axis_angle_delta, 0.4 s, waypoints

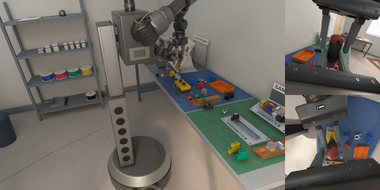R 399 54 264, 0 -1 -100, 94 34 0, 50. L 398 55 234, 34 -94 -5, -94 -34 0, 32. Base. Camera -192 -1201 698, 19 86 -48, 96 -26 -8

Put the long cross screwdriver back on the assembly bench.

right position: 0.1 -0.6 4.3; rotation: -0.01 0.01 -1.00 3.0; gripper: 5.9
left position: 0.0 0.0 0.0; gripper: 0.0
base: 0.0 0.0 0.0
